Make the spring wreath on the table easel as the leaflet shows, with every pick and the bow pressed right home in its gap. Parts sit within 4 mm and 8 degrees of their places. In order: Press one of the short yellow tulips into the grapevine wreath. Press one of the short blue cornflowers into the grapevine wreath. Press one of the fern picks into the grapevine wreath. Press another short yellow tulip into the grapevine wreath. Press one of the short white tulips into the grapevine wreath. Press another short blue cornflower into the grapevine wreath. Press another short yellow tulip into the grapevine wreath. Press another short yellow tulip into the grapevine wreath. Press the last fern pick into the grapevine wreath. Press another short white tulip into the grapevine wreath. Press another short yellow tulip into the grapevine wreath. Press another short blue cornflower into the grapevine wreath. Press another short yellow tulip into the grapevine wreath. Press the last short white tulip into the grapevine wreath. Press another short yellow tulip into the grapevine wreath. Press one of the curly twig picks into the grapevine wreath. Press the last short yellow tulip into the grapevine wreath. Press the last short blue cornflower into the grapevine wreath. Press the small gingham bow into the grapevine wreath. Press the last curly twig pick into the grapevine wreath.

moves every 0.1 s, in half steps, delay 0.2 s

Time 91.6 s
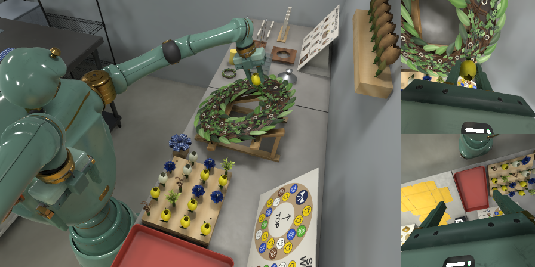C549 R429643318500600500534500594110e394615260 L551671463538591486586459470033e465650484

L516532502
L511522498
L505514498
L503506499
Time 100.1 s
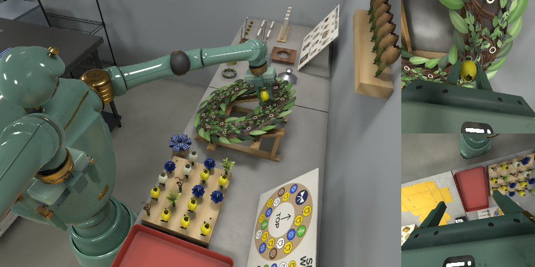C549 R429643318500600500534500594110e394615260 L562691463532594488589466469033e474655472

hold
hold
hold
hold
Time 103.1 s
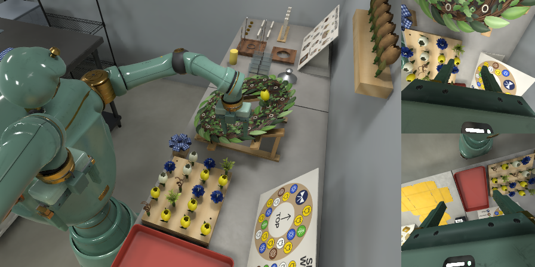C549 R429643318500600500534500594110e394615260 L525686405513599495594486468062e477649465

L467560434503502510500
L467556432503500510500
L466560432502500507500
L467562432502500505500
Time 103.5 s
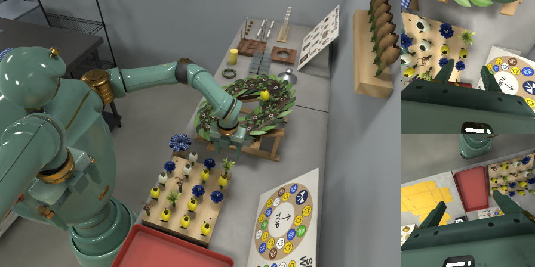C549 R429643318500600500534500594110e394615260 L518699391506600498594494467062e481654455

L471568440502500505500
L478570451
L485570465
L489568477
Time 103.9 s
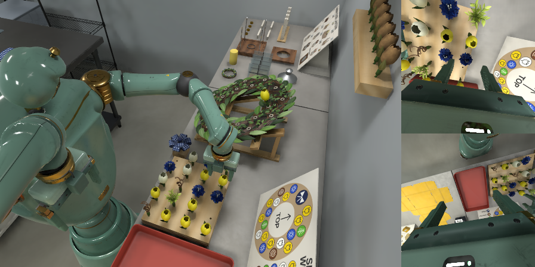C549 R429643318500600500534500594110e394615260 L511712377500600500594500467062e483660444

L493560489
L497554497
L500546500
L499542502
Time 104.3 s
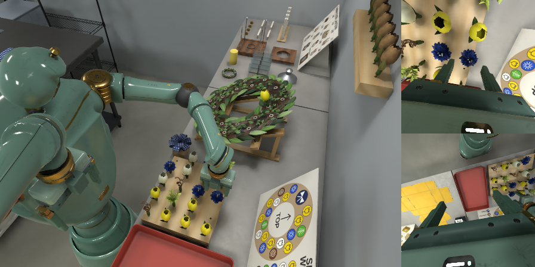C549 R429643318500600500534500594110e394615260 L509726372500600500594500467062e482668439

L499538502
L500536500
L500524500
L500516500
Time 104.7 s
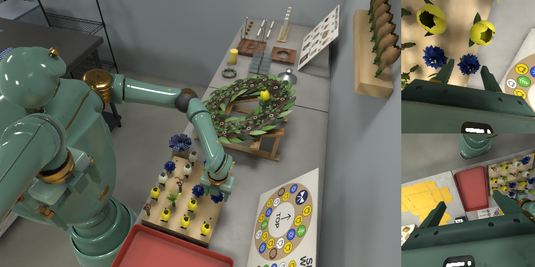C549 R429643318500600500534500594110e394615260 L509736372500600500594500467062e481674438

hold
hold
hold
L497498501500500500495
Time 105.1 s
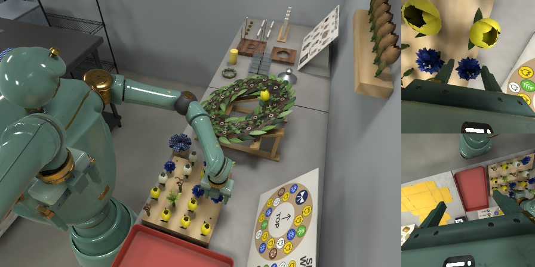C549 R429643318500600500534500594110e394615260 L509739372500600500594500467062e480676438

hold
L500500500
L500500500
L500500500500500500495
hold
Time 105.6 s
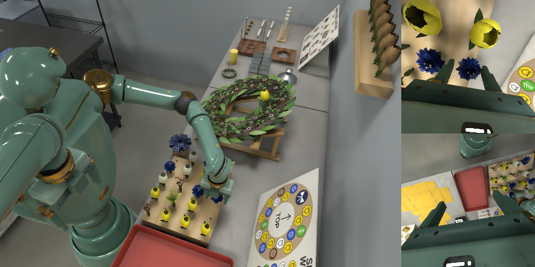C549 R429643318500600500534500594110e394615260 L509739372500600500594500467057e480676438

L500498500500500500495
hold
L498498499500500500495
hold
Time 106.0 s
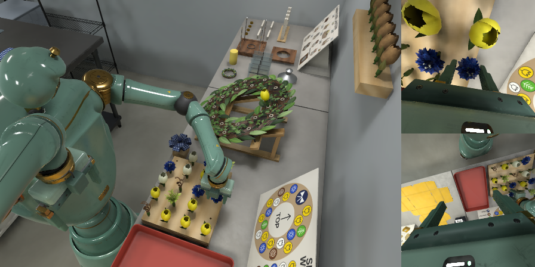C549 R429643318500600500534500594110e394615260 L509739372500600500594500467051e480676438

L499500502500500500495
L499500502
L499500502500500500495
hold
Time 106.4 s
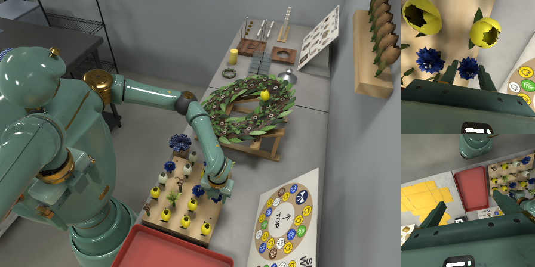C549 R429643318500600500534500594110e394615260 L509739372500600500594500467045e480676438

L500498500500500500495
hold
L498498499500500500496
hold
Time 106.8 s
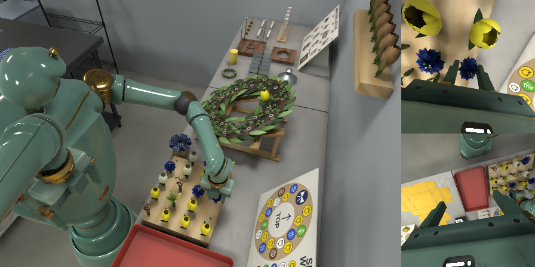C549 R429643318500600500534500594110e394615260 L509739372500600500594500467040e480676438

L500500500500500500496
hold
L500500500500500500496
hold
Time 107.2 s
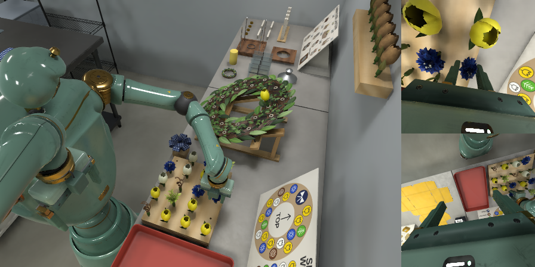C549 R429643318500600500534500594110e394615260 L509739372500600500594500467036e480676438

L497498501500500500496
hold
L500500500500500500496
L500500500
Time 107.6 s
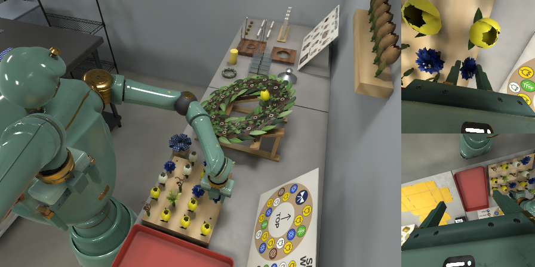C549 R429643318500600500534500594110e394615260 L509739372500600500594500467033e480676438

L500496500
L499488502500500500497
L500478500
L498468499
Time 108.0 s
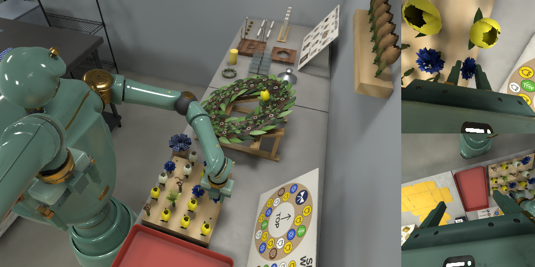C549 R429643318500600500534500594110e394615260 L509739372500600500594500467031e480676437

L498460499
L499456497500500500497
L501448498
L498438499
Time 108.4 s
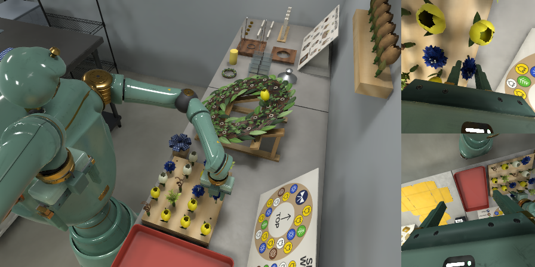C549 R429643318500600500534500594110e394615260 L509733372500600500594500467031e481672438

L499426502
L500418504
L502412511
L504408518500500500500
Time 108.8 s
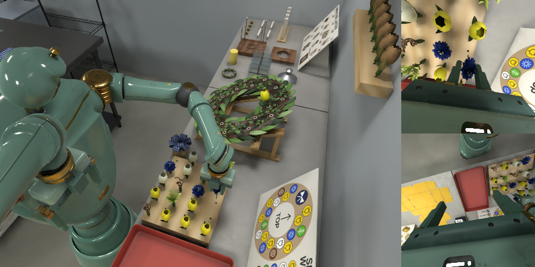C549 R429643318500600500534500594110e394615260 L509721371500600500594500467030e482665439

L507412526499500497500
L508416535500500496500
L509422544498500495500
L511426555498500493500
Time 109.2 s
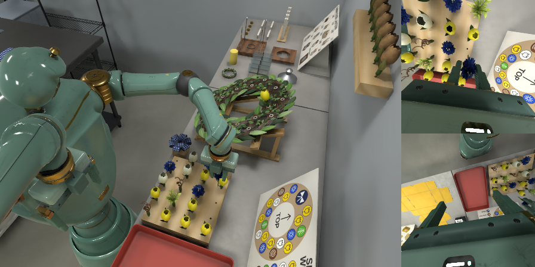C549 R429643318500600500534500594110e394615260 L510702375501600499594499467030e483654443

L515434563497500490500
L517438570497500490500
L518444573497500490500
L518444573496500488500
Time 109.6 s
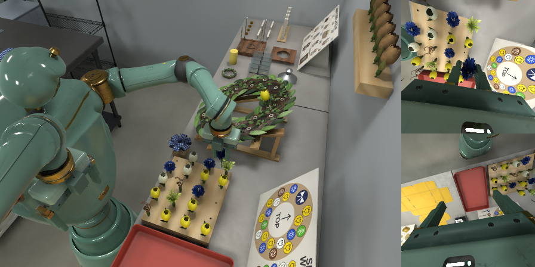C549 R429643318500600500534500594110e394615260 L513687386507600497594493467030e481646453

L517444570497500486500
L517444570497500486500
L516448572496500488500
L516454576496500488500
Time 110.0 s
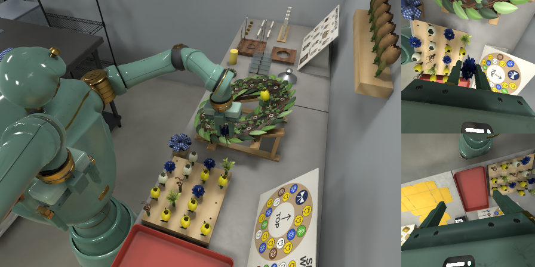C549 R429643318500600500534500594110e394615260 L517676401515599494593484467030e476642465

L519462580496500488500
L523466583497500486500
L524472586497500486500
L526478586496500488500
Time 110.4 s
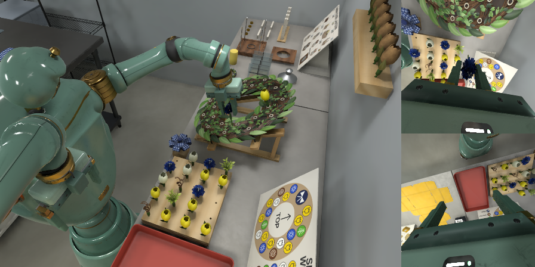C549 R429643318500600500534500594110e394615260 L520666416524597491591474468030e470642477

L527486587495500490500
L529496590497498490500
L530508586499498491500
L535524579498500493500
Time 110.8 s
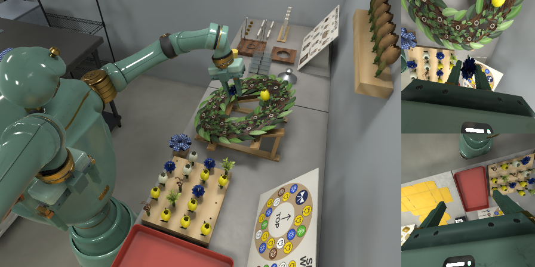C549 R429643318500600500534500594110e394615260 L526661434533594488588465469030e463644486

L538542563498500495500
L540558541
L537566520
L531564503501500498500
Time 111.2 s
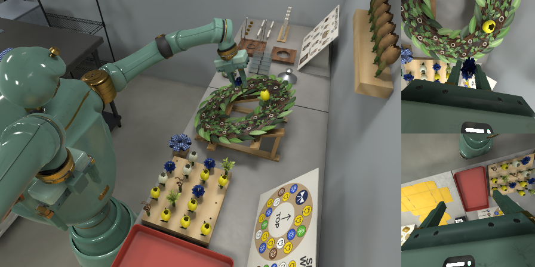C549 R429643318500600500534500594110e394615260 L533666450537592486587460470030e458649492

L525556495
L521546491
L515540493
L512534496
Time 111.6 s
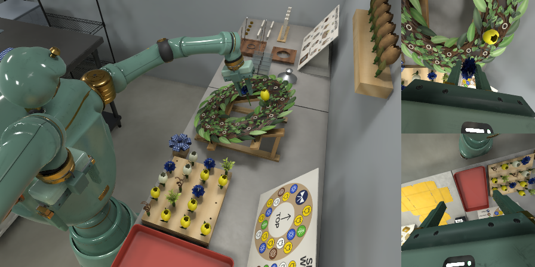C549 R429643318500600500534500594110e394615260 L540679453538592486587460470030e459653492

L510528497
L505518498
L503510499
hold
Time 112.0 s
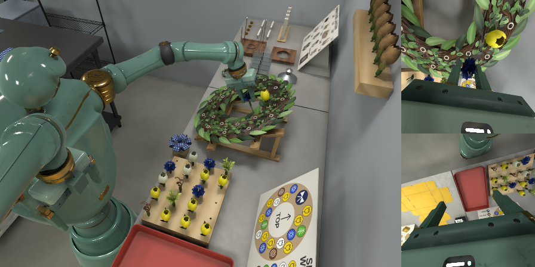C549 R429643318500600500534500594110e394615260 L543686452538592486586460470030e460655491

hold
hold
L501502498
L503504497498500499500
L503508497
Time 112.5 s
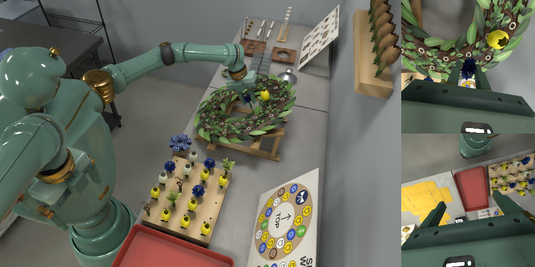C549 R429643318500600500534500594110e394615260 L544688452538591486586460470030e460656491

L503508497498502499500
L503510497497502501500
L503508497
L503508497
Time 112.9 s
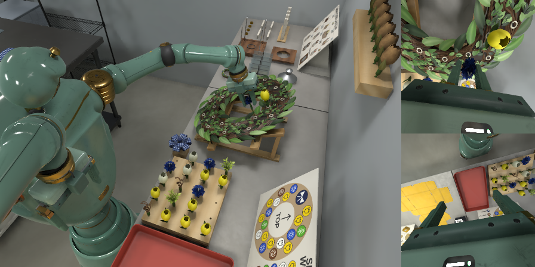C549 R429643318500600500534500594110e394615260 L544690451538591485586459470030e460656490

L503508497
L503508497
L503508499
L504510500
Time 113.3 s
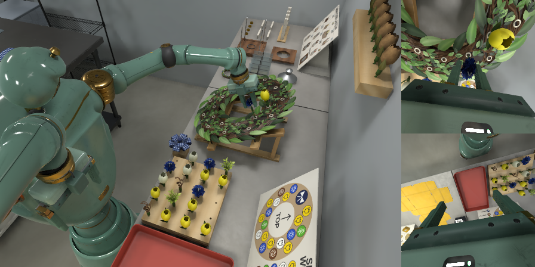C549 R429643318500600500534500594110e394615260 L545692450537591484586459470030e461657490

L504510500
L503510499
L503510497
L503508497
